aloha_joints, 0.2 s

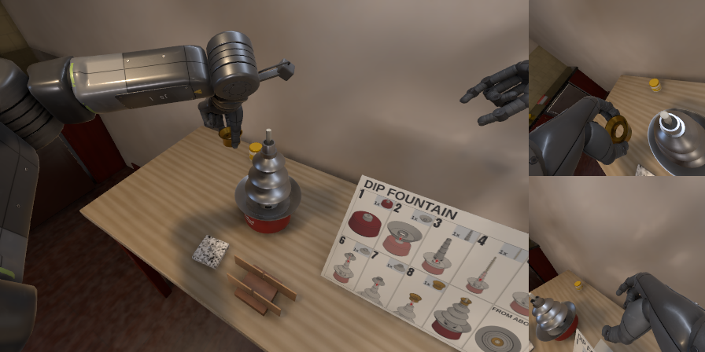R joints 66 50 -23 86 85 -85 37, 540 -285 443, -1 66 -75, 100 2 0, 40, tips 15 8 124, 15 84 125, 6 44 74, -10 40 66, -21 39 60. L joints 103 37 -91 104 -115 102 -80, 507 184 333, 0 0 -100, -79 -61 0, 34, tips 15 -23 124, 25 -72 125, 6 -71 125, -10 -42 56, -22 -41 51. Torso joints 386. Base. Head 11 45. Camera 73 15 661, 70 14 -70, 20 -98 0
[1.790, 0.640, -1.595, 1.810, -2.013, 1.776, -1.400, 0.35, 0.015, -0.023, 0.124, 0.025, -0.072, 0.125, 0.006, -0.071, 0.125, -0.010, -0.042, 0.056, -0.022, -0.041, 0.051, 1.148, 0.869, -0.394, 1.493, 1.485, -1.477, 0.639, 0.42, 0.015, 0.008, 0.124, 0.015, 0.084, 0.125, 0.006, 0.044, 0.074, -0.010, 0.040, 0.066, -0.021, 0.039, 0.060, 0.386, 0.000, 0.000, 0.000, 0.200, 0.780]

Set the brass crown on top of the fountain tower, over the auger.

[1.836, 0.523, -1.559, 1.685, -1.971, 1.785, -1.468, 0.20, 0.018, -0.049, 0.117, 0.022, -0.057, 0.122, 0.006, -0.058, 0.121, -0.011, -0.042, 0.056, -0.021, -0.041, 0.051, 1.147, 0.869, -0.393, 1.493, 1.486, -1.476, 0.639, 0.42, 0.015, 0.009, 0.124, 0.015, 0.084, 0.125, 0.006, 0.044, 0.074, -0.010, 0.040, 0.065, -0.021, 0.039, 0.060, 0.386, 0.000, 0.000, 0.000, 0.200, 0.780]
